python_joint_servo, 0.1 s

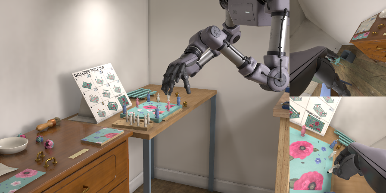R joints -37 43 89 -7 -44 94, 242 -609 92, 0 -2 -100, 50 -86 2, 8, tips 15 35 124, 21 59 125, 5 57 125, -12 43 56, -28 40 51. L joints 0 8 130 155 87 -164, 465 288 316, 12 34 -93, -88 -40 -26, 96, tips 15 12 123, 26 -105 124, 5 -106 125, -16 -106 122, -40 -102 103. Torso joints 667. Base. Camera 866 1571 604, -21 -95 -23, -98 22 -1
right.servo_j([-0.638, 0.753, 1.558, -0.123, -0.765, 1.636])
right.gripper.move(0.008)
right.move_thumb(0.015, 0.035, 0.124)
right.move_index(0.021, 0.059, 0.125)
right.move_middle(0.005, 0.057, 0.125)
right.move_ring(-0.012, 0.043, 0.056)
right.move_little(-0.028, 0.040, 0.051)
left.servo_j([0.001, 0.139, 2.269, 2.703, 1.515, -2.864])
left.gripper.move(0.096)
left.move_thumb(0.015, 0.012, 0.123)
left.move_index(0.026, -0.105, 0.124)
left.move_middle(0.005, -0.106, 0.125)
left.move_ring(-0.016, -0.106, 0.122)
left.move_little(-0.040, -0.102, 0.103)
torso.move(0.667)
base.move(0.000, 0.000, 0.000)

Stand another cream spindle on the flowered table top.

right.servo_j([-0.623, 0.720, 1.530, -0.185, -0.748, 1.654])
right.gripper.move(0.000)
right.move_thumb(0.015, 0.045, 0.120)
right.move_index(0.021, 0.054, 0.124)
right.move_middle(0.005, 0.051, 0.123)
right.move_little(-0.028, 0.041, 0.051)
